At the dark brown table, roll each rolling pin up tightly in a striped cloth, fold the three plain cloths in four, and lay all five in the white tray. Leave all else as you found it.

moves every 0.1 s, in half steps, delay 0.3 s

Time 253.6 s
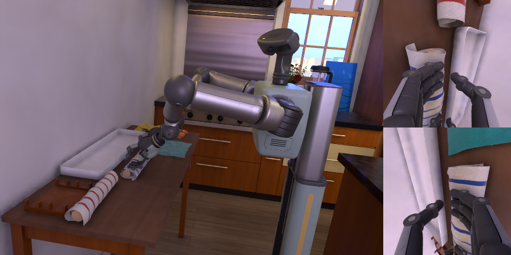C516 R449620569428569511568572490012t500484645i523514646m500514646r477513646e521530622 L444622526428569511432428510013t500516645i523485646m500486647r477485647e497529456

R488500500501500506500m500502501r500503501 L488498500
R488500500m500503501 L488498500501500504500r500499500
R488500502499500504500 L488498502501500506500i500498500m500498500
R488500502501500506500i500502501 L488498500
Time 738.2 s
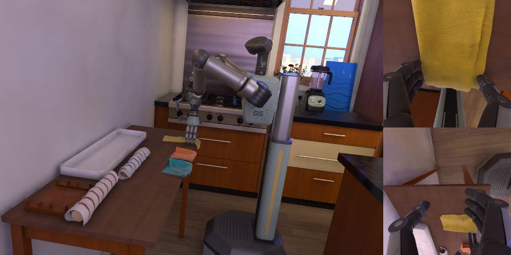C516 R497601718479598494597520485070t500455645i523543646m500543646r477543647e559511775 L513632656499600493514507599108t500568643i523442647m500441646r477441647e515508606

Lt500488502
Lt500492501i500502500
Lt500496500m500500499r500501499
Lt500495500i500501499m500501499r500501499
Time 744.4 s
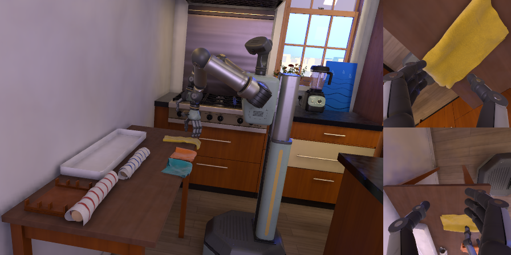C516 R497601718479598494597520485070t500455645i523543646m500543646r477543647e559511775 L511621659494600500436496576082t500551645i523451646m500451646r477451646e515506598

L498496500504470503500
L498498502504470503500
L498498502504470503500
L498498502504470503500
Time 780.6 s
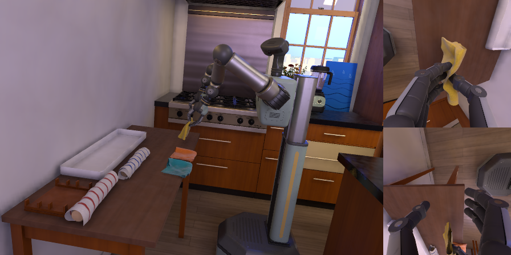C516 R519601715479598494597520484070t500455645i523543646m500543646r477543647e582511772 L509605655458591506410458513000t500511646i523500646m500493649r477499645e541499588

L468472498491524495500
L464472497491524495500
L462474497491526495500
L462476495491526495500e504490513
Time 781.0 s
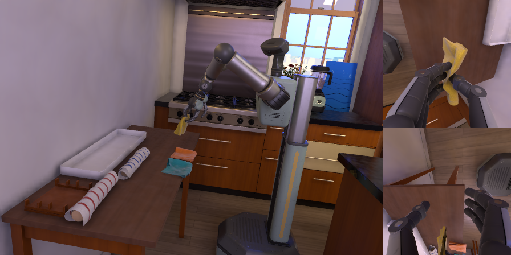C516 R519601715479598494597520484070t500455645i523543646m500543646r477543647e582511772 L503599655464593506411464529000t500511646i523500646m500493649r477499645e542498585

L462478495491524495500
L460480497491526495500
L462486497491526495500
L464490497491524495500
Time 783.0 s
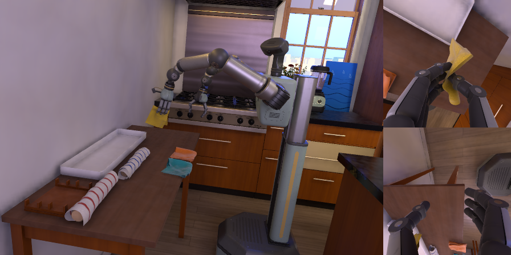C516 R519601715479598494597520484070t500455645i523543646m500543646r477543647e582511772 L462591652476597508479487597000t500510646i523501646m500492649r477499645e537506599

L471498492496528501500e490530533
L471502492496526503500e491528535
L473500492496524503500e493528537
L485498494498516502500
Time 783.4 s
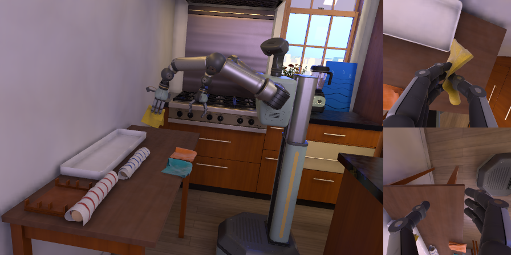C516 R519601715479598494597520484070t500455645i523543646m500543646r477543647e582511772 L454591651477597509500490600000t500510646i523501646m500492649r477499645e535512603

hold
hold
hold
L502498498
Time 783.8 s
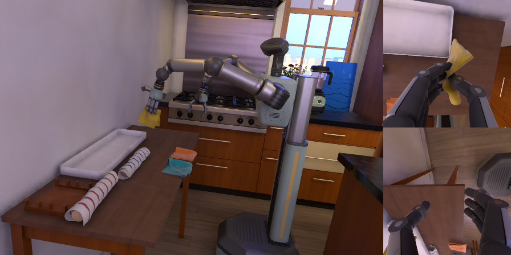C516 R519601715479598494597520484070t500455645i523543646m500543646r477543647e582511772 L449591650477597510515493599000t500510646i523501646m500492649r477499645e534515607

L502498498
hold
hold
hold
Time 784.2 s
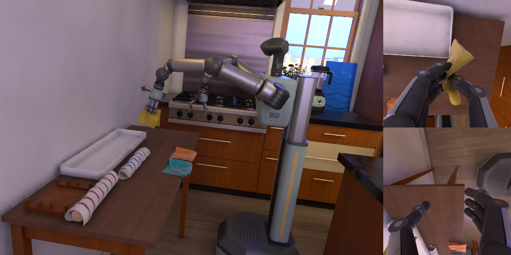C516 R519601715479598494597520484070t500455645i523543646m500543646r477543647e582511772 L449591650477597510514493599000t500510646i523501646m500492649r477499645e534515607

hold
hold
hold
hold
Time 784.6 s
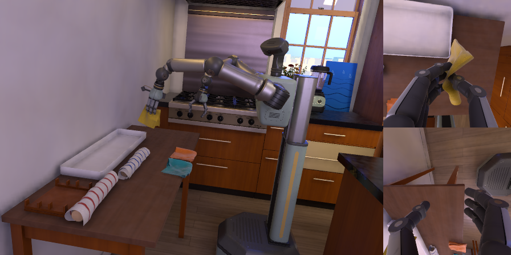C516 R519601715479598494597520484070t500455645i523543646m500543646r477543647e582511772 L449591650477597510514493599000t500510646i523501646m500492649r477499645e534515607

hold
hold
hold
B503504500
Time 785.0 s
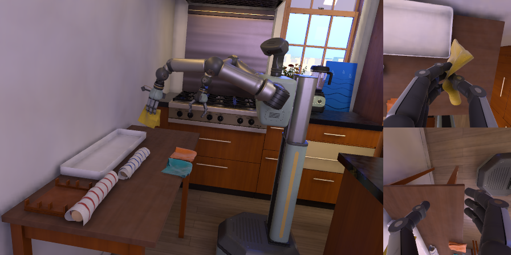C516 R519601715479598494597520484070t500455645i523543646m500543646r477543647e582511772 L449591650477597510514493599000t500510646i523501646m500492649r477499645e534515607

B512513500
B522524500
B531534500
B536540500
B538541500
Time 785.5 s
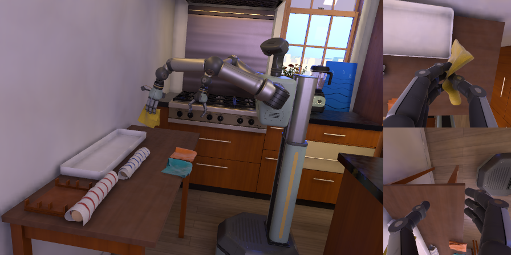C516 R516601713478597494597521484070t500455645i523543646m500543646r477543647e576511767 L447590648476597510515493599000t500510646i523501646m500492649r477499645e529515603

B535538501
B530532500
B521522500
B511511500
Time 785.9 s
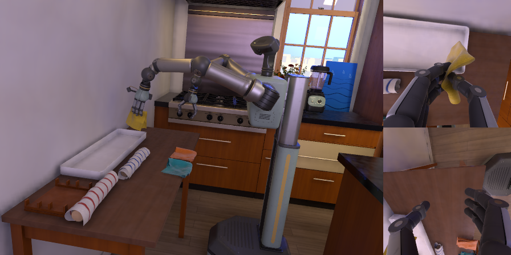C516 R496601696479598495597520485070t500455645i523543646m500543646r477543647e557511752 L427592632477597511514493599000t500510646i523501646m500492649r477499645e510515587

hold
hold
hold
hold
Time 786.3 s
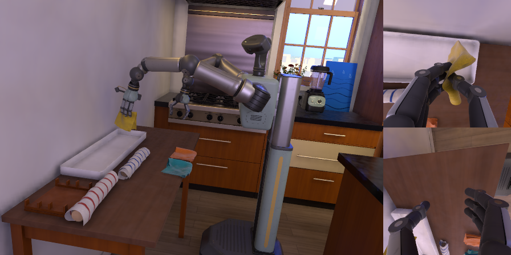C516 R487601689479598495597520485070t500455645i523543646m500543646r477543647e551511747 L418591625477597511514492599000t500510646i523501646m500492649r477499645e504514581

hold
hold
hold
hold
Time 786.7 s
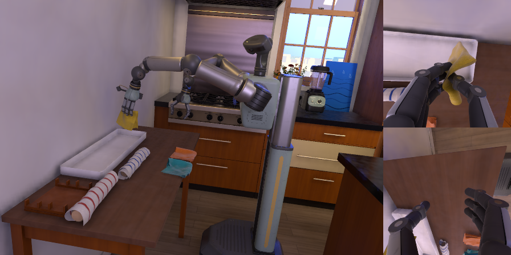C516 R489601690479597494597520484070t500455645i523543646m500543646r477543647e551511747 L419591626477597510514493599000t500510646i523501646m500492649r477499645e504515582

hold
hold
hold
hold
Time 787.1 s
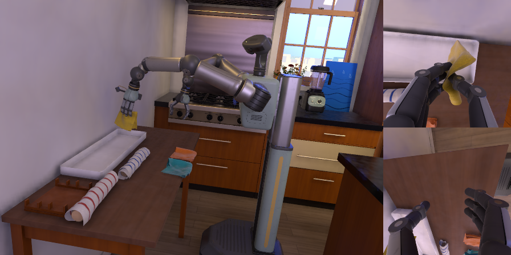C516 R488601690479598494597520484070t500455645i523543646m500543646r477543647e551511747 L419591626477597510514493599000t500510646i523501646m500492649r477499645e504515582

hold
hold
hold
L504512497502504500500
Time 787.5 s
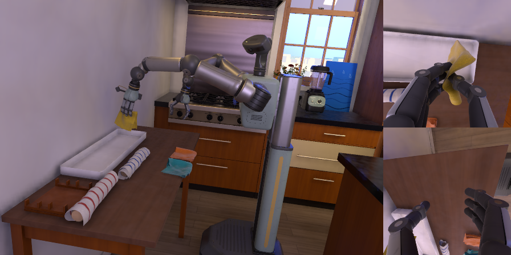C516 R488601690479598494597520484070t500455645i523543646m500543646r477543647e551511747 L419591626477597510514493599000t500510646i523501646m500492649r477499645e504515582

L504528497502510500500
L505534495502512502500
L504530497502510502500
L503526494502510500500
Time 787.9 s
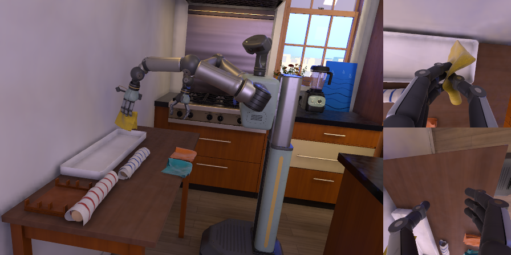C516 R488601690479598494597520484070t500455645i523543646m500543646r477543647e551511747 L419593626477597512517492598000t500510646i523501646m500492649r477499645e503516580

L503526496502512500500
L505526495502512502500
L505524493504510503500
L502520488506506501500
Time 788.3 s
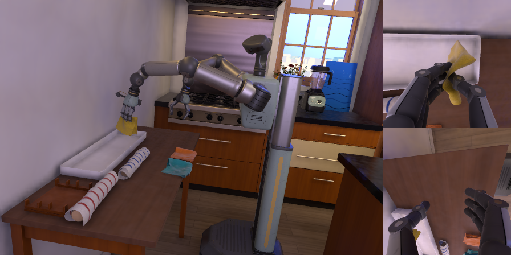C516 R488601690479598494597520484070t500455645i523543646m500543646r477543647e551511747 L419600625478596514525491596000t500510646i523501646m500492649r477499645e502518577

L500518486508502499500
L499516480510500499500
L499516474510500499500
L500516468510500499500
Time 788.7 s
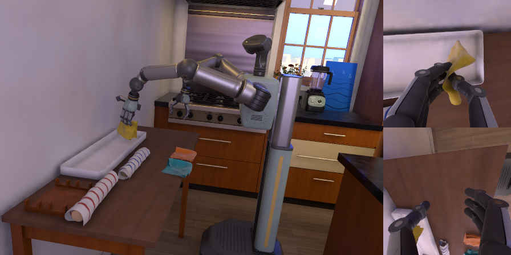C516 R488601690479598494597520484070t500455645i523543646m500543646r477543647e551511747 L419605624478596519531489594000t500510646i523501646m500492649r477499645e501521571

L498516467510500499500
L498518469508500499500
L498520469508500499500
L498520467510500497500
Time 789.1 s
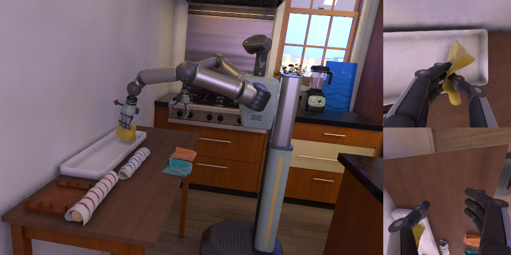C516 R488601690479598494597520484070t500455645i523543646m500543646r477543647e551511747 L418609618479594526531481593000t500510646i523501646m500492649r477499645e500524562

L498518467510500499500
L499520466508500499500
L499520466508500499500
L498520467508500499500
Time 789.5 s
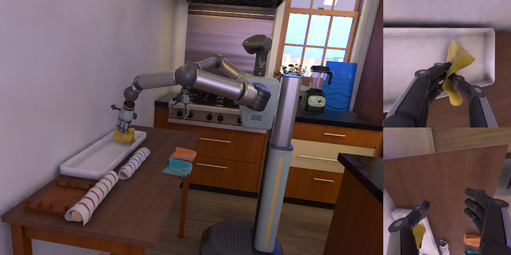C516 R488601690479598494597520484070t500455645i523543646m500543646r477543647e551511747 L417614612480593532530474592000t500510646i523501646m500492649r477499645e500527555

L498520469506500499500
L500510482
L501502492
hold
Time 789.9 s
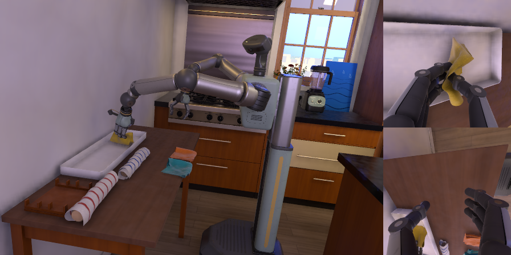C516 R488601690479598494597520484070t500455645i523543646m500543646r477543647e551511747 L416619605481591538530469590000t500510646i523501646m500492649r477499645e500531549

L504498501
L502500498502500500500
L500508486504500501500
L499516474504500501500
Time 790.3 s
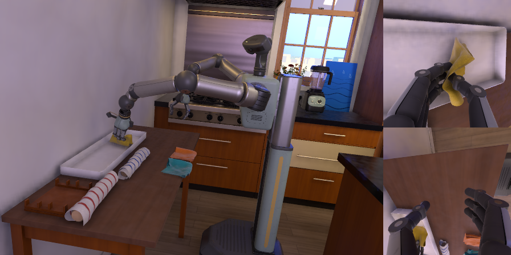C516 R488601690479598494597520484070t500455645i523543646m500543646r477543647e551511747 L416620603481591538530468590000t500510646i523501646m500492649r477499645e500532549

L498518467506500499500
L498516469506500499500
L499516474504500501500
L501514476502500500500
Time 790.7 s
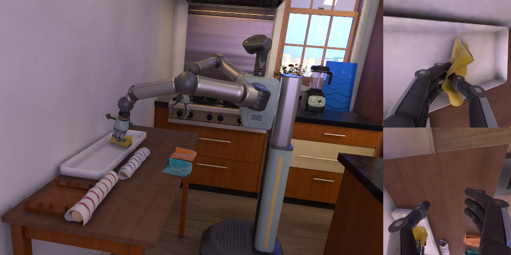C516 R488601690479598494597520485070t500455645i523543646m500543646r477543647e551511747 L416623600481590540530466589000t500510646i523501646m500492649r477499645e501535546

L499512478502500500500r500501500
L499510480
L500510482502500500500
L502508484
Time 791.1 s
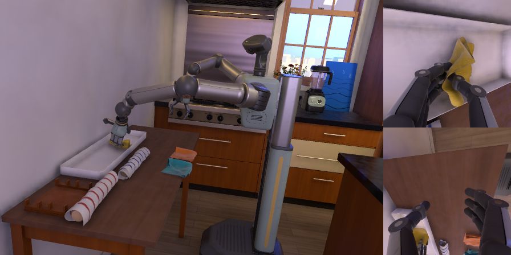C516 R488601690479598495597520484070t500455645i523543646m500543646r477543647e551511747 L415626594482588543530463588000t500510646i523501646m500492649r477499645e501537543

L502504486
L501502490
L501502494
L503500496
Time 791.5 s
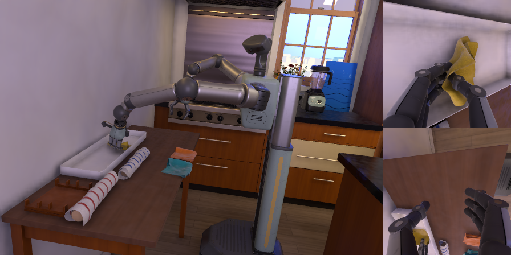C516 R488601690479598495597520484070t500455645i523543646m500543646r477543647e551511747 L414629590482588544530462588000t500510646i523501646m500492649r477500645e501539542

L502498498
L502498498
hold
hold
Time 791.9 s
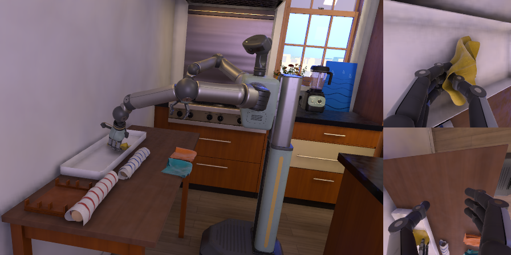C516 R488601690479598495597520484070t500455645i523543646m500543646r477543647e551511747 L414629589482588544530462588000t500510646i523501646m500492649r477500645e501539542

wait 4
L504496501
hold
hold
L502498500
L502498502t500492496i500500499m500508496r500498500
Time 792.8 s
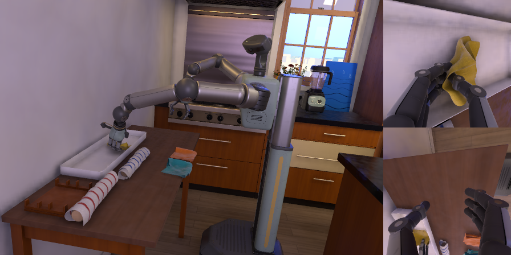C516 R488601690479598495597520484070t500455645i523543646m500543646r477543647e551511747 L414629589482588544530462588000t500510646i523501646m500492649r477500645e501539542

L503500504t500503499i500488501m500496498r500487502
L505498505t500516500i500477501m500486498r500476502
Lt500521500i500473501m500480499r500479501
L504496501m500482499r500484500
L504498497i500488500r500481501
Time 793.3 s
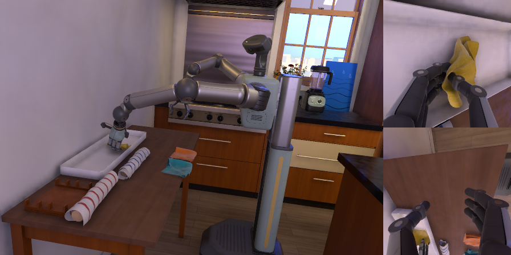C516 R488601690479598495597520484070t500455645i523543646m500543646r477543647e551511747 L414629590482588544530462588006t500513645i523492647m500489647r477491646e501539542

L505498495r500481501
L503498492m500498500r500481501
L503500492r500483502
L503502492r500485502
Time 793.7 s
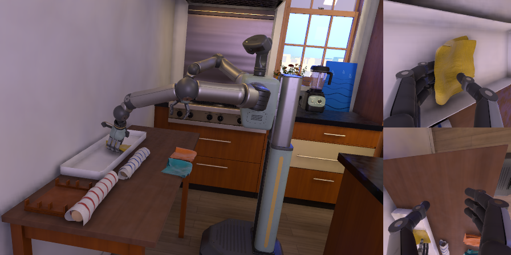C516 R488601690479598494597520484070t500455645i523543646m500543646r477543647e551511747 L415628589482588544530462588040t500530645i523472647m500472646r477477645e502539541

L503502492
L503502492
L503502492r500489503
L503502492
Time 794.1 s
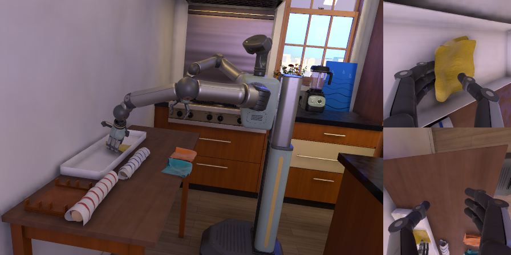C516 R488601690479598494597520484070t500455645i523543646m500543646r477543647e551511747 L415627589482588544530462588042t500531645i523471647m500471646r477470645e502538541

L503502490r500491503
L503504490r500492502
L504502488r500493502
L502500482r500493502
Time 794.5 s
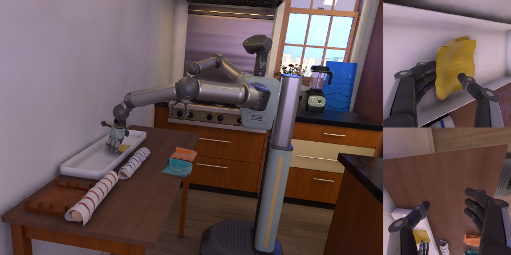C516 R488601690479598494597520484070t500455645i523543646m500543646r477543647e551511747 L415627588482588544530462588042t500531645i523471647m500471646r477468646e502538540

L501494480r500494502
L501486478r500496501
L505474480498500500500r500498500
L506460485492500501500r500505499
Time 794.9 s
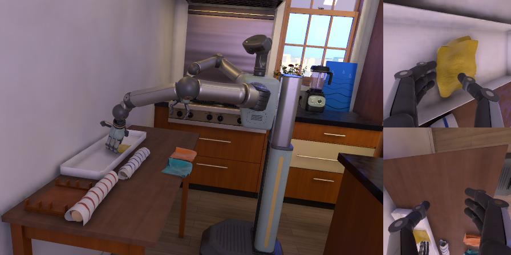C516 R488601690479598495597520485070t500455645i523543646m500543646r477543647e551511747 L414626585482588544530462588042t500531645i523471647m500471646r477465648e502537539

L507448493486500502500r500507498
L510438499484500502500
L510450499486500502500r500504499
L506476499
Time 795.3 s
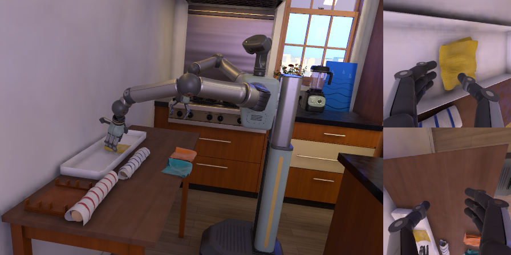C516 R488601690479598495597520485070t500455645i523543646m500543646r477543647e551511747 L415619581481590539530467590042t500531645i523471647m500471646r477467648e504531538

hold
hold
hold
L503496504500486498500t500496500i500504500m500503500r500503500
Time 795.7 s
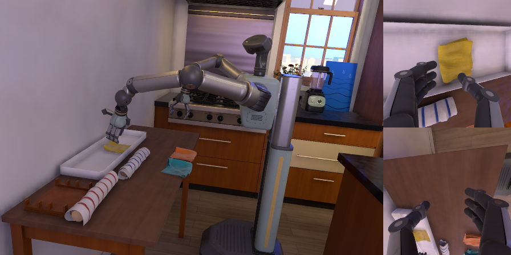C516 R488601690479598495597520484070t500455645i523543646m500543646r477543647e551511747 L416612581480592533530473592042t500531645i523471647m500471646r477470647e505525539

L505494511502472498500t500493500i500508500m500507500r500507500
L504494513502468498500t500490500i500511500m500510500r500510500
L504496513503466496500t500488500i500512500m500511500r500512500
L502496514503466496500t500488500i500512500m500512500r500512500
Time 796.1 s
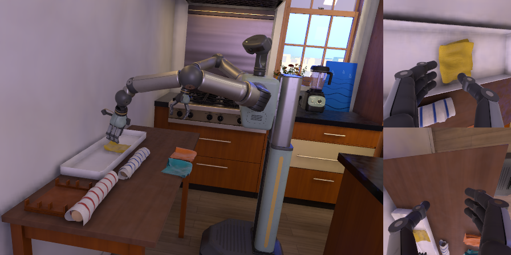C516 R488601690479598495597520485070t500455645i523543646m500543646r477543647e551511747 L416612582478592532520473594037t500528645i523474647m500473646r477473647e505525538

L500496514503468496500t500495500i500506499m500505500r500505500
L502498514503468496500t500495500i500505499m500505500r500505500
L502498516503468496500t500498499i500502499m500501499r500501499
L502498514503468496500t500495498i500503499m500502499r500503499
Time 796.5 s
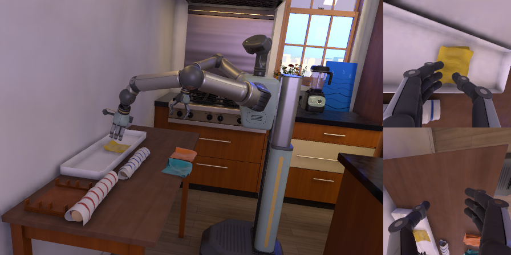C516 R488601690479598495597520484070t500455645i523543646m500543646r477543647e551511747 L415612585473592527495471596013t500517645i523487647m500485647r477485647e505526538

L500498514503468496500t500497500i500501500m500502500r500502500
L500498514503468496500t500498499m500501500r500501500
L498496516502466498500t500496499i500501500m500502500r500502500
L498498516506468499500t500500501i500500501m500501500r500501500
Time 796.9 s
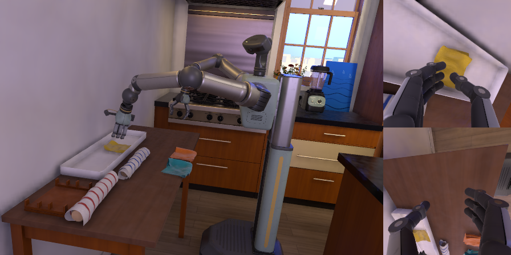C516 R488601690479598495597520484070t500455645i523543646m500543646r477543647e551511747 L415612588470593522471469591008t500513644i523489646m500487646r477488646e504527540

L497500520510468501500t500499500i500501500
L495504520510468503500t500501501i500499500
L491504521510468503500
L489506523512466502500
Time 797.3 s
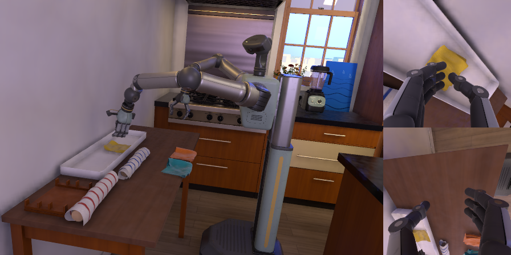C516 R488601690479598495597520484070t500455645i523543646m500543646r477543647e551511747 L414612592466592518449466579005t500512644i523489647m500489646r477489646e503528542

L489508523512468502500
L489508525510468503500
L487510522510468503500
L487510522512468504500
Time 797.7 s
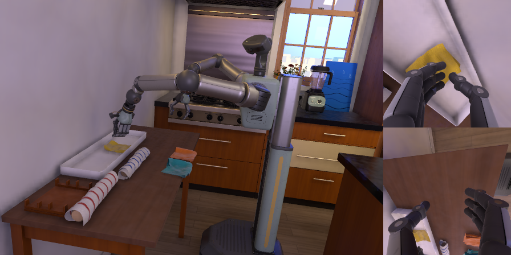C516 R488601690479598495597520484070t500455645i523543646m500543646r477543647e551511747 L411613597460590516432459561006t500512645i523489646m500489646r477489646e501532544

L489514521512468502500
L487512518512466502500
L490512515510466503500
L492512511510468503500
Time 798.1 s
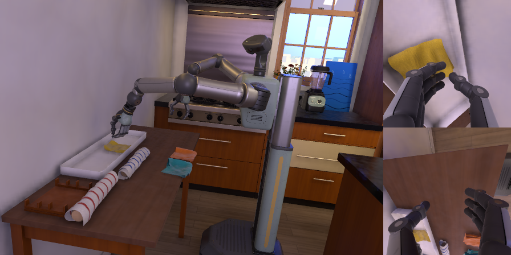C516 R488601690479598495597520484070t500455645i523543646m500543646r477543647e551511747 L408616602455588512420454539006t500512645i523489646m500489646r477489646e500536549

L495514507510470503500
L497514506508482503500
L500516502502494500500
L500518500
